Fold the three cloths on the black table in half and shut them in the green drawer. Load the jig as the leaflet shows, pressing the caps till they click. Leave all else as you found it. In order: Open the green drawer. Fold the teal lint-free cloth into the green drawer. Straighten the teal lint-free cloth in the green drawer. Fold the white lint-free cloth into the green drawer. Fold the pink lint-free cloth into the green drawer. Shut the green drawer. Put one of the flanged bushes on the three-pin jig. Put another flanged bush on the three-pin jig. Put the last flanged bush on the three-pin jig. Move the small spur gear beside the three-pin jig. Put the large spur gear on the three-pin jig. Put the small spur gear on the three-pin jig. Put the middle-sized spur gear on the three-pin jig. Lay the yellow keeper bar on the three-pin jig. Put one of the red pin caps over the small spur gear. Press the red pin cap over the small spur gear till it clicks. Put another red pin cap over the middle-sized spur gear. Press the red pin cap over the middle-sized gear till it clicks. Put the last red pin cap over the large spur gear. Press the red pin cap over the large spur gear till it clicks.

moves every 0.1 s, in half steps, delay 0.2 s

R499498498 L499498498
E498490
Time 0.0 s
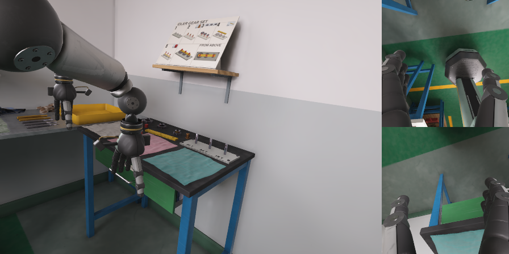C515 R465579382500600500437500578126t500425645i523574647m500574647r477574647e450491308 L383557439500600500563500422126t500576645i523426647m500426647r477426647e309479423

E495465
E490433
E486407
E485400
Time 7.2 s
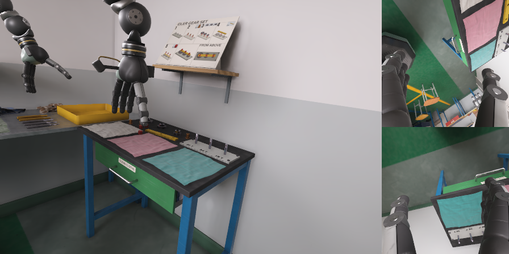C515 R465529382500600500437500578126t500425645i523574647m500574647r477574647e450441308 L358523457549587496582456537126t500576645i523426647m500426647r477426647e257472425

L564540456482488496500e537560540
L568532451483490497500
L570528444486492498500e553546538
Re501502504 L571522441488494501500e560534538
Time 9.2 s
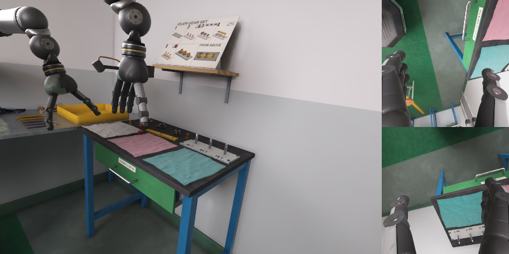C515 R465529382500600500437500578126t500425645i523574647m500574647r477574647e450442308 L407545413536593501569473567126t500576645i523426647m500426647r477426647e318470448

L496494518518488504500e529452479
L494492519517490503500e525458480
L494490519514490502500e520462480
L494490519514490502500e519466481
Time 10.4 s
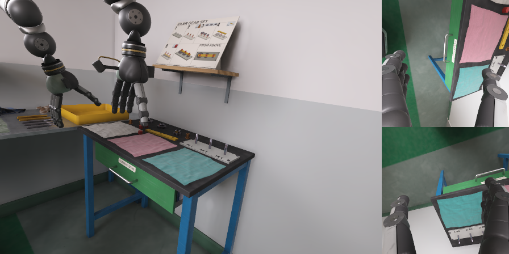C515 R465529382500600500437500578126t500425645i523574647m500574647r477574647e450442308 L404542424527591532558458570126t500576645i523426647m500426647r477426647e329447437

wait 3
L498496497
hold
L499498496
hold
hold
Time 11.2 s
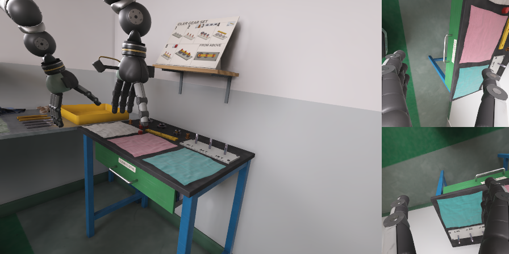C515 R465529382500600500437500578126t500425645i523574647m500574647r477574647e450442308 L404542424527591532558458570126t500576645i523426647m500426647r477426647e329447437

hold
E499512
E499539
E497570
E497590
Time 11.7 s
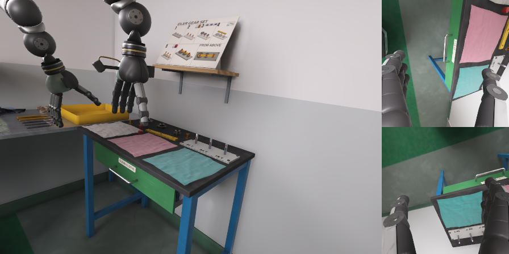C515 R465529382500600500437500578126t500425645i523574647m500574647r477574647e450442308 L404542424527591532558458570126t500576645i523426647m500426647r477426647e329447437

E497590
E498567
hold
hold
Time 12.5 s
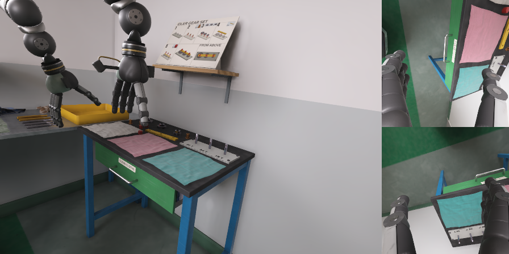C515 R465529382500600500437500578126t500425645i523574647m500574647r477574647e450442308 L404542424527591532558458570126t500576645i523426647m500426647r477426647e329447437

hold
L502504499502500499500t500496500i500504500m500504500r500504500
L504512502t500493500i500507500m500507500r500507500
L508522504503500498500t500490500i500510500m500510500r500510500
L512530503505500496500t500489500i500511500m500511500r500511500
L514536505505500496500t500490500i500511500m500511500r500511500
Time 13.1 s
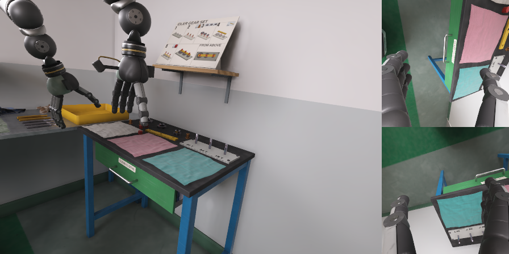C515 R465529382500600500437500578126t500425645i523574647m500574647r477574647e450442308 L405544424527590533557457570122t500571645i523431647m500431647r477431647e330448437

L515540506505500496500t500492500i500511500m500511500r500511500
L518542507505500496500t500494500i500511500m500511500r500511500
L518540507505500496500t500494500i500511500m500511500r500511500e532524503
L515540506505500496500t500494500i500511500m500511500r500511500e530524503
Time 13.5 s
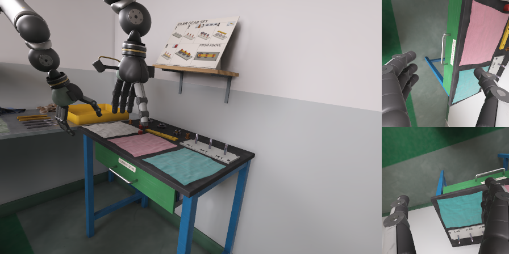C515 R465529382500600500437500578126t500425645i523574647m500574647r477574647e450442308 L408553426529588536556453568098t500560646i523445647m500445647r477445647e336452438

L515542506505500496500t500492499i500511500m500511500r500511500e528526504
L515542506505500496500t500491499i500511500m500511500r500511500
L518540507504500495500t500490500i500512500m500512500r500512500e522542509
L518540507504502495500t500490500i500512500m500512500r500512500e515552514
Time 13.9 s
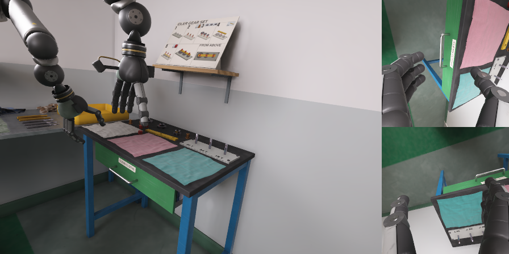C515 R465529382500600500437500578126t500425645i523574647m500574647r477574647e450441308 L412562428531586539555450567078t500553645i523458647m500458647r477458647e343457439

L516542508505502496500t500490500i500505500m500505500r500505500e518550511
L515542506505500496500t500490500i500505500m500505500r500505500
L516540505505500496500t500490500i500504500m500504500r500504500
L516540505505500496500t500489500e516548505
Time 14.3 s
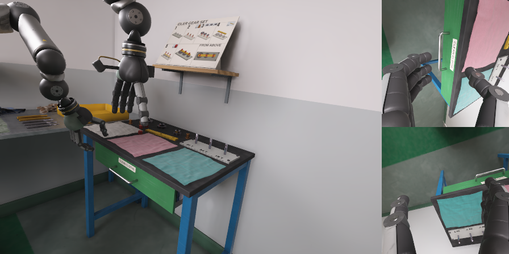C515 R465529382500600500437500578126t500425645i523574647m500574647r477574647e450441308 L416572431534584542554446565057t500543645i523468647m500468647r477468647e347467440

L516540505504500495500t500497499i500503499m500503499r500503499e507558510
L516542508504500495500t500488497i500507498m500507498r500507498
L516540508505500496500t500498500i500500499m500500499r500500499
L518540507505500496500t500497500i500501500m500501500r500501500
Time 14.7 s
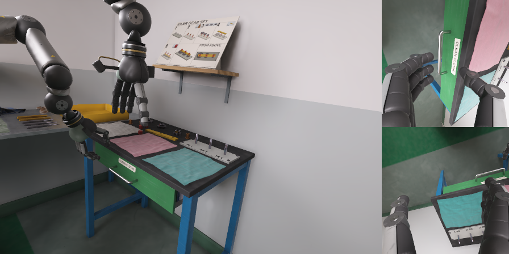C515 R465529382500600500437500578126t500425645i523574647m500574647r477574647e450442308 L420581433536582545552443563044t500534645i523472647m500472647r477472647e351477442

L516540505505502496500t500500501i500497501m500497501r500497501e507546502
L516542505504502495500e499554506
L515542506504500495500e503548500
L515536506505500496500
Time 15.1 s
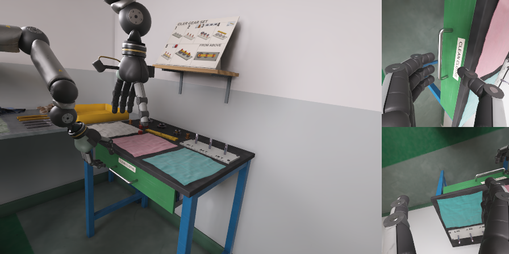C515 R465529382500600500437500578126t500425645i523574647m500574647r477574647e450441308 L424591435538579547551439561039t500530645i523473646m500473646r477473646e354485441

L514530505505500496500
L510524503
L506516501502500499500
hold
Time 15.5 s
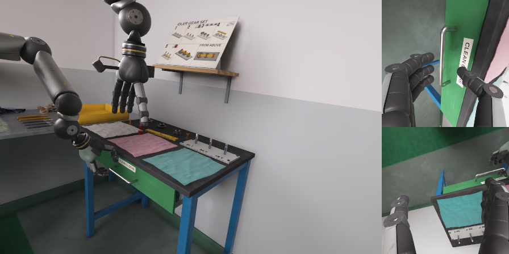C515 R465529382500600500437500578126t500425645i523574647m500574647r477574647e450441308 L427599437540577550549436559040t500530645i523472647m500472647r477472647e355493441

L499500498
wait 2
L500500500t500497500i500503500m500503500r500503500
L504504502i500502500m500502500r500502500
L504506502t500499500i500501500m500501500r500501500
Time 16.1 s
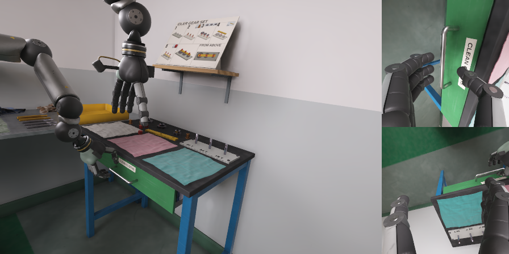C515 R465529382500600500437500578126t500425645i523574647m500574647r477574647e450441308 L428600437540577550549436559040t500530645i523472647m500472647r477472647e356495440

L504506502t500497500i500502500m500502500r500502500
L502506503t500490497i500505499m500505499r500505499e497512502
L504508505t500499500i500501500m500501500r500501500e492518506
L504508505500500497500t500496500i500502500m500502500r500502500e492516503
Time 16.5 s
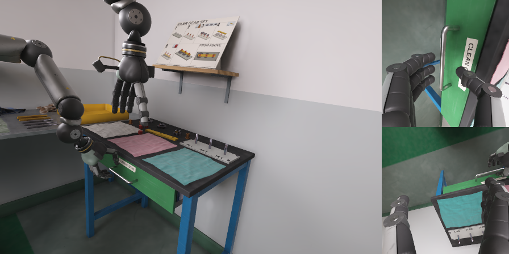C515 R465529382500600500437500578126t500425645i523574647m500574647r477574647e450441308 L429602438540577550549436559036t500528645i523474646m500474646r477474646e356496440

L505506504t500503501i500499500m500499500r500499500e495512504
L502506503e496514501
L504506505i500499500m500499500r500499500
L504506505
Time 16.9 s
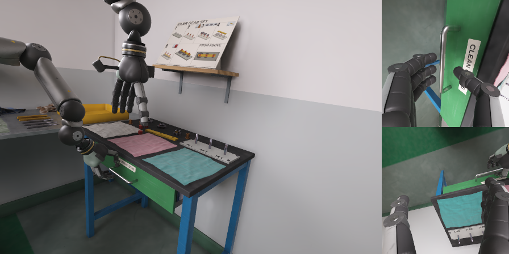C515 R465529382500600500437500578126t500425645i523574647m500574647r477574647e450441308 L430604439541576550548435559029t500524644i523477646m500477646r477477646e355499441

L505506504
L504506502
L504506502
L504508505
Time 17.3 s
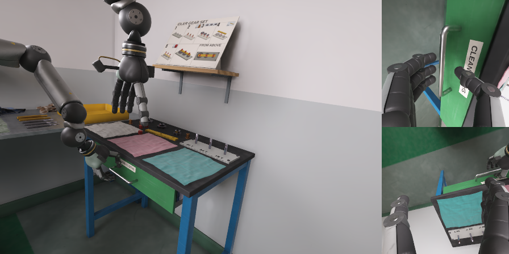C515 R465529382500600500437500578126t500425645i523574647m500574647r477574647e450442308 L431606440541576550548435559032t500525645i523476646m500476646r477476646e355501441

L504508505
L502506503
L504506502
L505506504
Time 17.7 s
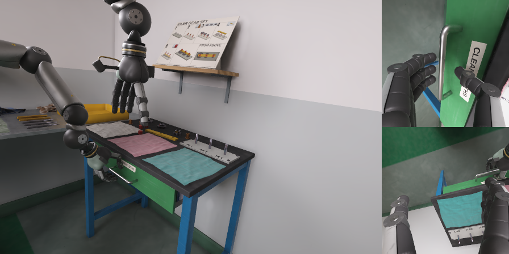C515 R465529382500600500437500578126t500425645i523574647m500574647r477574647e450442308 L432608442541576550548435559032t500525645i523476646m500476646r477476646e355502440

L505506504
L504506502
L504506505
L502504503500502500500
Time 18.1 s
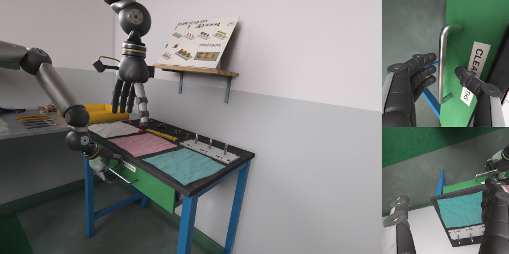C515 R465529382500600500437500578126t500425645i523574647m500574647r477574647e450442308 L433610443541576550548435559032t500525645i523476646m500476646r477476646e356503440

hold
hold
Lt500499500i500501500m500501500r500501500
Lt500496500i500504500m500504500r500504500
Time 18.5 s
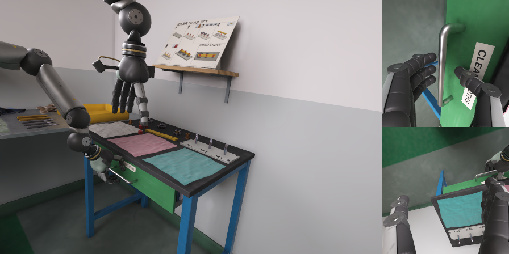C515 R465529382500600500437500578126t500425645i523574647m500574647r477574647e450442308 L434611444541576550549435559032t500525645i523476646m500476646r477476646e356503440

hold
Lt500496500i500504500m500504500r500504500
Lt500496500i500504500m500504500r500504500
Lt500496500i500504500m500504500r500504500
Lt500496500i500504500m500504500r500504500
Lt500496500i500504500m500504500r500504500
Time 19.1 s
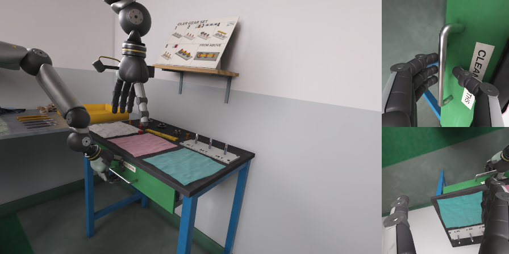C515 R465529382500600500437500578126t500425645i523574647m500574647r477574647e450442308 L434611444541576550549435559023t500521644i523481646m500481646r477481646e356503440

Lt500496500i500499500m500504500r500504500
Lt500496500i500499500m500499500r500504500
Lt500496500m500499500r500499500
Lt500496500
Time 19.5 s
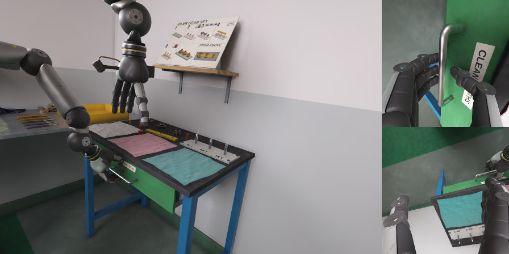C515 R465529382500600500437500578126t500425645i523574647m500574647r477574647e450442308 L433611443541576550549435559015t500516644i523483646m500484647r477484647e356503440

Lt500496501
Lt500496500
Lt500496500
Lt500495500
hold
Lt500498499i500501499m500502499r500502499
Lt500491495i500506498m500507498r500506498
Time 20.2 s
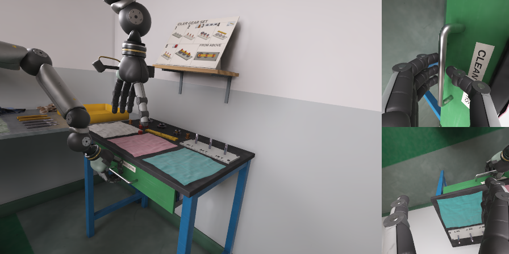C515 R465529382500600500437500578126t500425645i523574647m500574647r477574647e450442308 L434611444541576550549435559009t500509645i523482646m500483647r477483647e356503440

Lt500481488i500512496m500512496r500512496
Lt500476484i500515495m500515494r500515494
hold
Lt500479487i500513495m500513495r500514495
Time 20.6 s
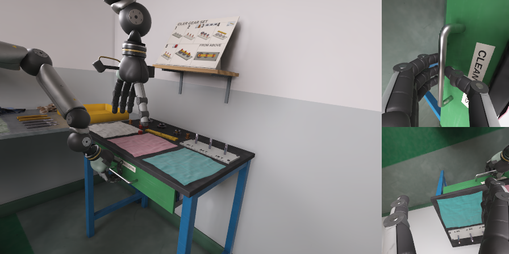C515 R465529382500600500437500578126t500425645i523574647m500574647r477574647e450442308 L434611444541576550548435559002t500505643i523485646m500485646r477486646e356503440

Lm500513495
hold
hold
L492492489
L488492484498500501500
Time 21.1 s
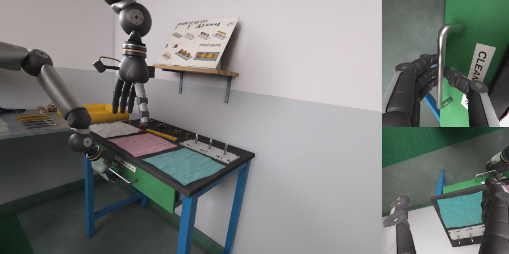C515 R465529382500600500437500578126t500425645i523574647m500574647r477574647e450441308 L434612444541576550548435559000t500503642i523487645m500488645r477488645e356503440

L483492478
L478492471
L476492468
L475492466
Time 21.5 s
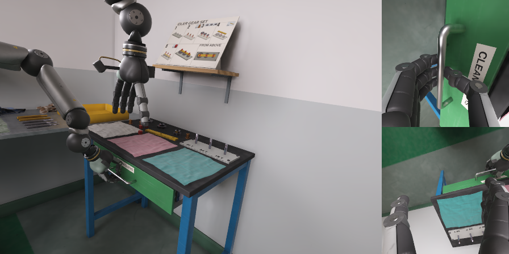C515 R465529382500600500437500578126t500425645i523574647m500574647r477574647e450441308 L433612443541576550548435559000t500503642i523488645m500488645r477489645e356504440

L474492465
L474492465498500501500
L474490465
L474490465497500502500e500500500
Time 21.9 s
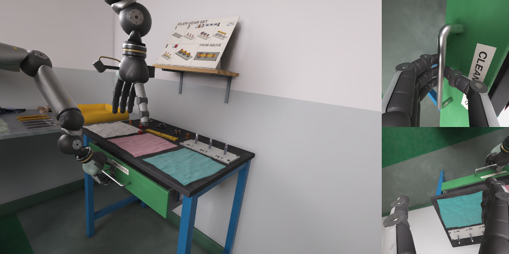C515 R465529382500600500437500578126t500425645i523574647m500574647r477574647e450441308 L428612437541576550548435559000t500503642i523488645m500488645r477489645e355505440

L474490465495500504500e501496502
L474490465495500504500t500481489i500512495m500512495
L475490466495500504500
L475492466495500504500
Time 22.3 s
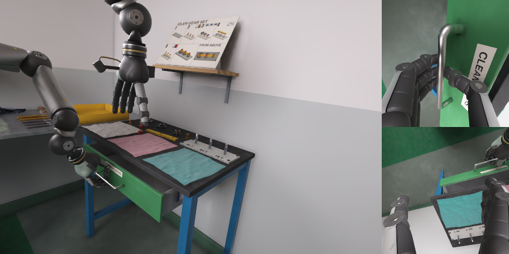C515 R465529382500600500437500578126t500425645i523574647m500574647r477574647e450441308 L424612432540578548549438561000t500503642i523488645m500488645r477489646e354505440

L474490465495500504500r500512494
L474490465494502505500
L474490465494502505500
L475490466495500504500
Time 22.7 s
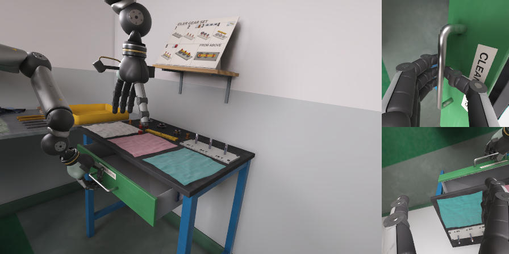C515 R465529382500600500437500578126t500425645i523574647m500574647r477574647e450441308 L419612426538581546551441563000t500503642i523488645m500489645r477489645e354506440

L474490465495500504500
L474490465496500505500
L474490465495500504500
L474490465495500504500
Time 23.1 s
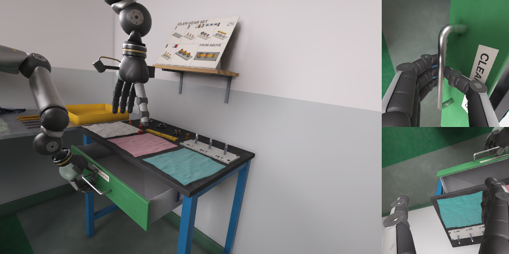C515 R465529382500600500437500578126t500425645i523574647m500574647r477574647e450441308 L415612421536583543552444564000t500503642i523489645m500489645r477489645e353507440

L474490465495500504500e508498497
L474490465495502504500e506496498
L475490466495502504500
L474490465495500504500
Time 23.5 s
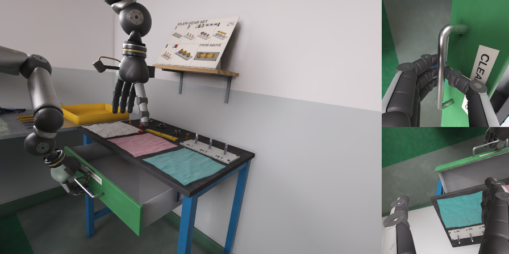C515 R465529382500600500437500578126t500425645i523574647m500574647r477574647e450441308 L411612416534585541553447566000t500503642i523489645m500489645r477490645e355508440

L474490465495500504500
L474488465495502504500
L475488466495502504500t500481489i500511495m500512495r500512495
L477488470495500504500t500479486i500511496
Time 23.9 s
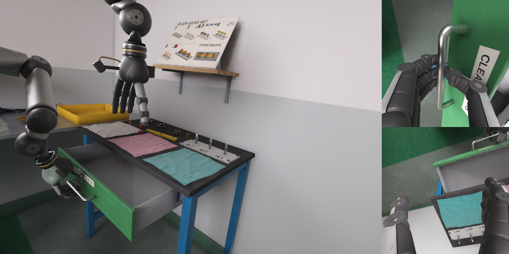C515 R465529382500600500437500578126t500425645i523574647m500574647r477574647e450441308 L407612411532586539554450567000t500503642i523489645m500489645r477490645e356509439

L482488476
L486488481497500502500
L491488484
hold
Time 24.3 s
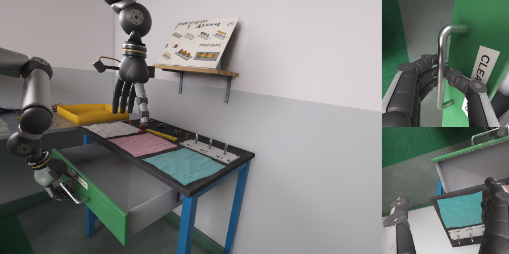C515 R465529382500600500437500578126t500425645i523574647m500574647r477574647e450441308 L403612406530588537555452569000t500502642i523489645m500489645r477490645e356510438

hold
L494488489
L492488486
L488488484
L486488481
L486488481
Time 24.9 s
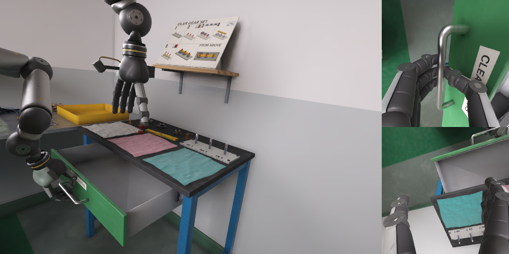C515 R465529382500600500437500578126t500425645i523574647m500574647r477574647e450441308 L403612406530588536555453569000t500502642i523489645m500489645r477490645e357511438

L486488481
L488488481
L488488481
L487488482e514488492
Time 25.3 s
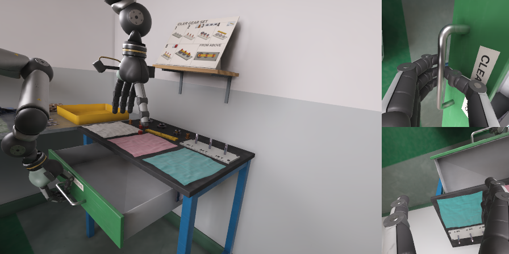C515 R465529382500600500437500578126t500425645i523574647m500574647r477574647e450441308 L401612404530588536555453569000t500502642i523489645m500489645r477490645e358511437

L486488481e518484491
L486488481e516488491
L486488481e512490493
L487488482e516486491
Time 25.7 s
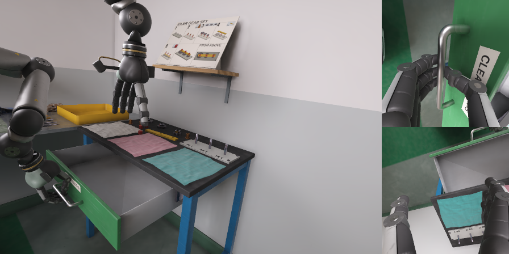C515 R465529382500600500437500578126t500425645i523574647m500574647r477574647e450441308 L400612402530588536555453569000t500502642i523489645m500489645r477490645e361510436

L487488482e516486491
L486488481e514488492
L486488481e514488492
L486488481e514490489
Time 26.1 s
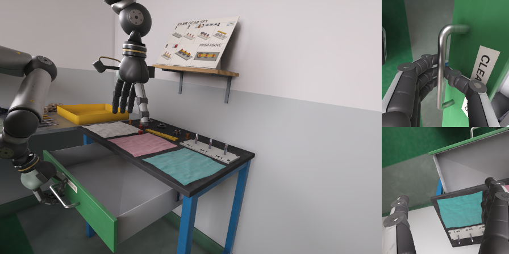C515 R465529382500600500437500578126t500425645i523574647m500574647r477574647e450441308 L398612400530588536555453569000t500502642i523489645m500489645r477490645e364509434

L487488482e514488489
L487488482e514486492
L487488482e514488489
L486488481e515490486
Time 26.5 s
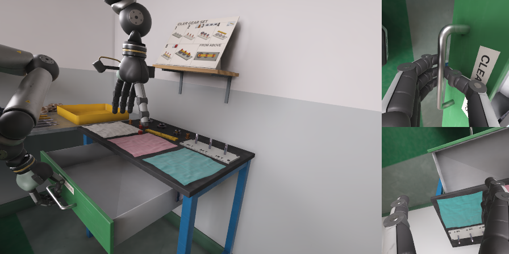C515 R465529382500600500437500578126t500425645i523574647m500574647r477574647e450441308 L396612398530588536555453569000t500502642i523489645m500489645r477490645e367508432

L486488481e514488489
L487488482e515488486
L487488482500502500500e514490489
L486488481e514490489
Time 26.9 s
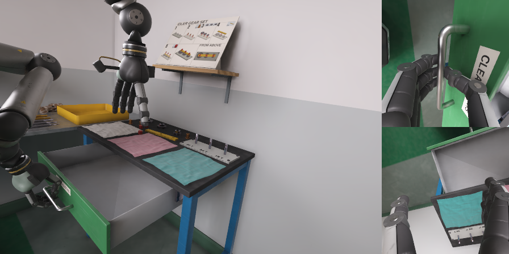C515 R465529382500600500437500578126t500425645i523574647m500574647r477574647e450441308 L395612396530588536555453569000t500502642i523489645m500489645r477490645e371506429

L486488481e516488485
L484488482e516486488
L484488482e514488489
L486488481e515490486
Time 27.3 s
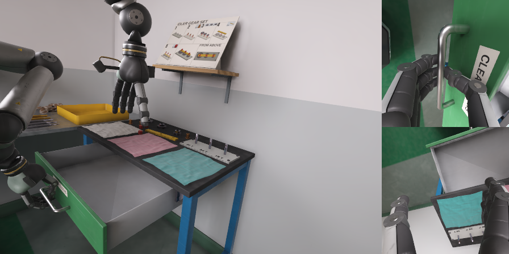C515 R465529382500600500437500578126t500425645i523574647m500574647r477574647e450441308 L393612394530588536556453568000t500502642i523489645m500489645r477490645e375505426

L485488484e515488484
L485488484e514488485
L486488481e513490488
L484488482e512490486
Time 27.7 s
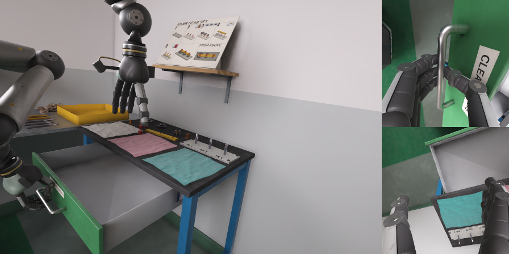C515 R465529382500600500437500578126t500425645i523574647m500574647r477574647e450441308 L392612392530588536556453568000t500502642i523489645m500489645r477490645e378504422

L484488482
L484488482
L484488482e514488482
L485488484e518482481
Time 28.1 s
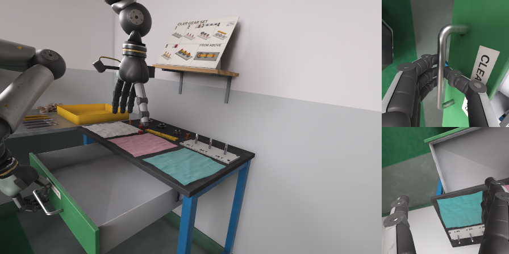C515 R465529382500600500437500578126t500425645i523574647m500574647r477574647e450441308 L390612390530588536556453568000t500502642i523489645m500489645r477490645e381503419

hold
hold
hold
hold
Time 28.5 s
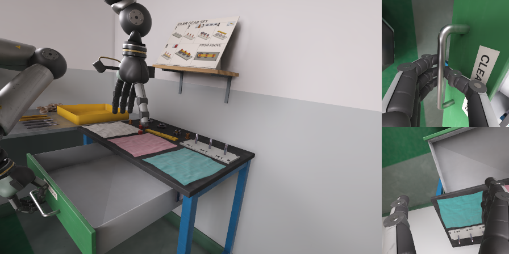C515 R465529382500600500437500578126t500425645i523574647m500574647r477574647e450441308 L389612388530588536556453568000t500502642i523489645m500489645r477490645e384503416

L490488490t500488494i500506498m500506498r500506498e504488495
Lt500499500i500501500m500501500r500501500e509482488
L489488488t500501500i500499500m500499500r500499500e512480486
L489490488e512482486
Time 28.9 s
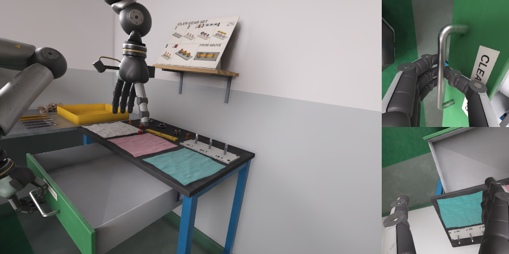C515 R465529382500600500437500578126t500425645i523574647m500574647r477574647e450441308 L389612388530588536556453568000t500503643i523489646m500489646r477489646e385502415

L489490488t500499498i500500499m500500499r500500499e504490489
L492492489t500498498i500500499m500500499r500500499
L493494490t500500497i500496499m500496499r500496499
Lt500508498i500491500m500491500r500491500
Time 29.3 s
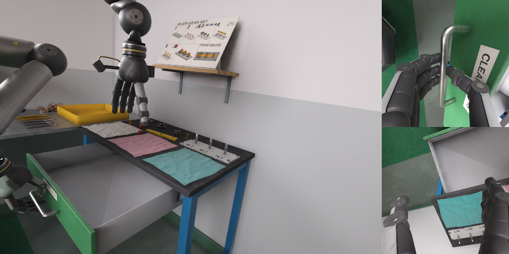C515 R465529382500600500437500578126t500425645i523574647m500574647r477574647e450442308 L388611387530588536556453568006t500510645i523486646m500486646r477487646e388500411

Lt500513498i500487500m500487500r500487500
L495498496t500514499i500492501m500492501r500492501
Lt500510500i500497501m500497501r500497501
Lt500504501i500501501m500501501r500501501
